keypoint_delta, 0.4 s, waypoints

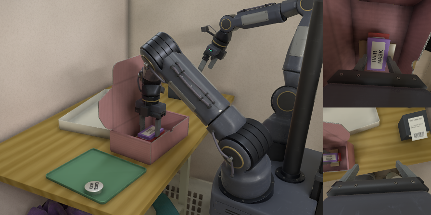R 203 423 1497, -35 91 21, 52 0 85, 110. L -22 611 1254, 0 100 0, 86 0 -52, 57. Base. Camera 1504, 1 38 93, 100 -4 0

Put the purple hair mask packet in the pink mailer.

R499500500500501500500500500 L500500500512500492487499508 B500500500
